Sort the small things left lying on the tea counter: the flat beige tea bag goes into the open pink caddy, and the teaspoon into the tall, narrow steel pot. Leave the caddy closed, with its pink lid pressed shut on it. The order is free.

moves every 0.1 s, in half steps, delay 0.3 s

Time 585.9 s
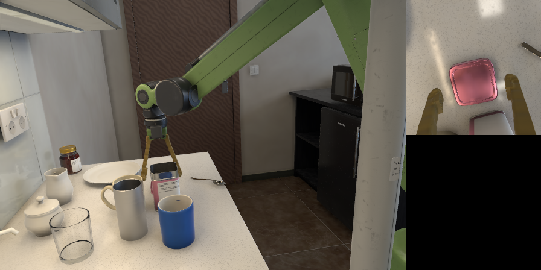C516 R462596464500600500599500513095e563464390

hold
R501498497
R501498497500500500466
hold
hold
hold
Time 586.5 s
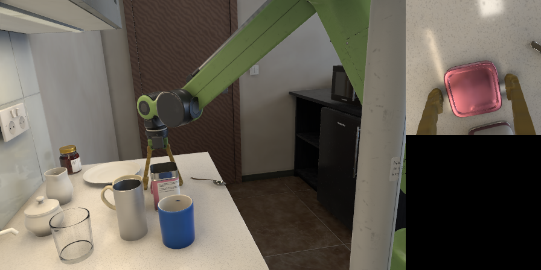C516 R462602464500600500599500513095e560465393

hold
hold
hold
hold
hold
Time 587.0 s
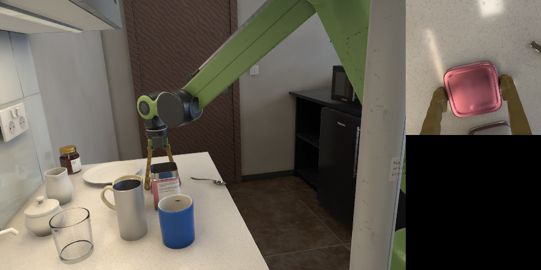C516 R462602464500600500599500513081e560466393

hold
R501480497
R501458497
R502432495
R501416493
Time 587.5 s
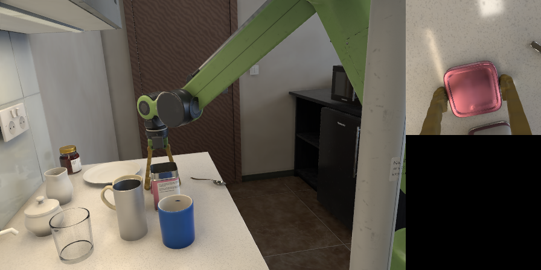C516 R462602464500600500599500513080e560466393

R502402490500498500500
R502396490
R501394488500496500500
R505398481
R511418456
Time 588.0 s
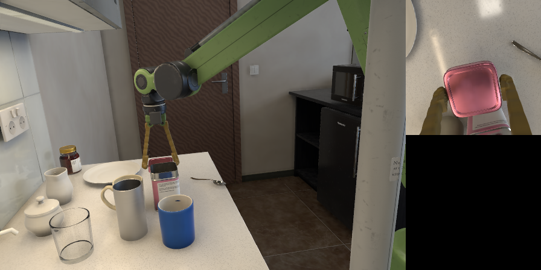C516 R462581463500600500599500514080e568461387

R518446431502498499500
R520484421502496499500
R518520427500496500500
R512534449
R505530472
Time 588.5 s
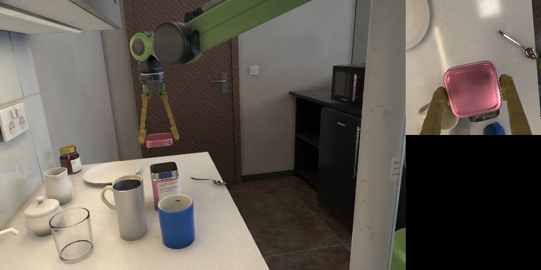C516 R465561453500600501599499516080e579456378

R501518488
hold
hold
hold
R505508491495498502500
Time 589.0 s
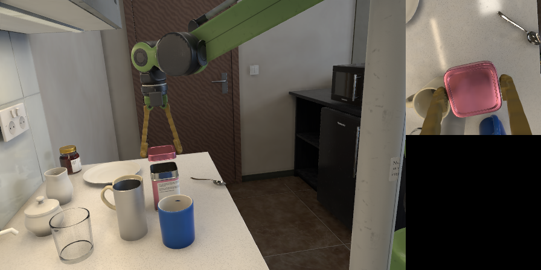C516 R467567443500600500598500518080e583455374

R510514483490496507500
R511516480487496510500
R507514482488498507500
R501516488493498503500
R499516492
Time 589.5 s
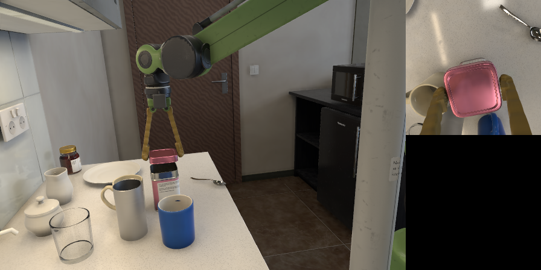C516 R468570441497600495598504519080e584455374

R499512494
R500506496
R497502493
R494498487
R493498488
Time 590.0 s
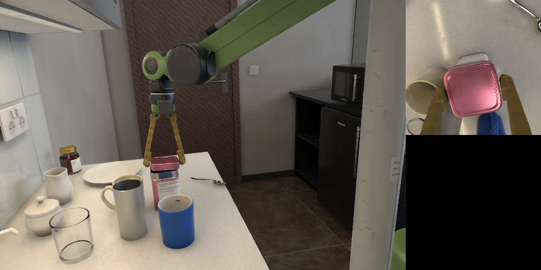C516 R469574439495599491598507520080e584455374

R496500491502500499500
R498506495509500496500
R500508496516500491500
R498510496514500492500
R499512498
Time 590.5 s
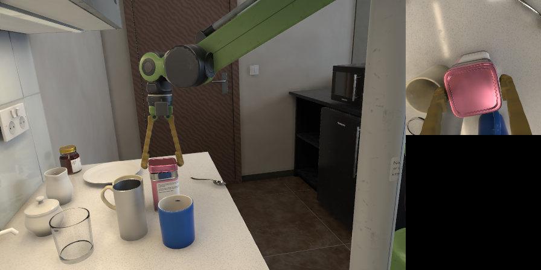C516 R468574438495600492598506520080e583455374

R502510499
R502508499
hold
hold
hold
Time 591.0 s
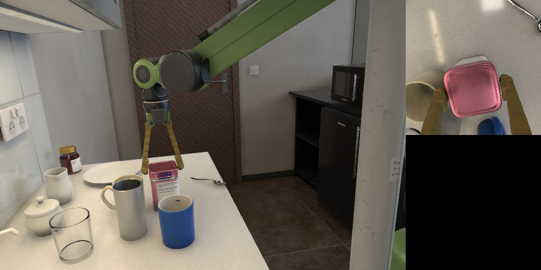C516 R468578438500600499598500521080e581455374

hold
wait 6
R499510498
R499518498
R499524498
R501530497500500500500
